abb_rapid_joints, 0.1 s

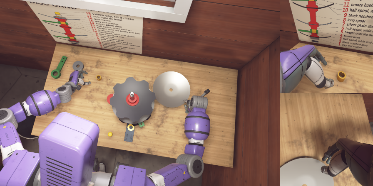R joints 62 51 -27 71 58 -88 136, 537 -420 79, 45 46 -77, -54 -54 -64, 14, tips 15 33 124, 24 61 125, 6 62 125, -10 40 66. L joints 83 50 -87 95 11 -41 125, 596 174 73, 29 -50 -82, -86 -50 0, 30, tips 15 -15 125, 15 -78 125, 6 -43 74, -10 -40 66. Torso joints 392. Base. Camera 219 -202 1349, 25 4 -97, 17 -99 0
T_ROB_R: MoveAbsJ [61.6,50.7,-27.3,71.3,57.7,-87.7,136.3], vmax, fine, tool0;
T_ROB_R: g_MoveTo 13.8;
T_ROB_R: Set_thumb [14.9,32.6,124.2];
T_ROB_R: Set_index [23.9,61.4,125.2];
T_ROB_R: Set_middle [6.4,61.5,125.5];
T_ROB_R: Set_ring [-9.9,40.3,65.8];
T_ROB_L: MoveAbsJ [82.7,49.8,-86.6,95.1,10.9,-40.7,124.8], vmax, fine, tool0;
T_ROB_L: g_MoveTo 30.0;
T_ROB_L: Set_thumb [14.9,-15.4,124.5];
T_ROB_L: Set_index [15.0,-77.7,125.1];
T_ROB_L: Set_middle [5.7,-43.1,74.2];
T_ROB_L: Set_ring [-9.8,-39.9,66.5];
Set_torso [392.4];
Set_base [0.0,0.0,0.0];

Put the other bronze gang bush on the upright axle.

T_ROB_R: g_MoveTo 14.1;
T_ROB_R: Set_thumb [14.9,32.4,124.3];
T_ROB_R: Set_index [24.0,60.9,125.5];
T_ROB_R: Set_middle [6.4,61.7,125.6];
T_ROB_R: Set_ring [-9.9,40.3,65.9];
T_ROB_L: MoveAbsJ [81.8,44.8,-85.9,90.6,10.0,-41.2,124.8], vmax, fine, tool0;
T_ROB_L: g_MoveTo 24.1;
T_ROB_L: Set_thumb [14.9,-20.4,124.5];
T_ROB_L: Set_index [15.0,-73.7,125.1];
T_ROB_L: Set_middle [5.6,-43.1,74.3];
T_ROB_L: Set_ring [-9.8,-40.0,66.7];
Set_base [-0.1,0.0,0.0];
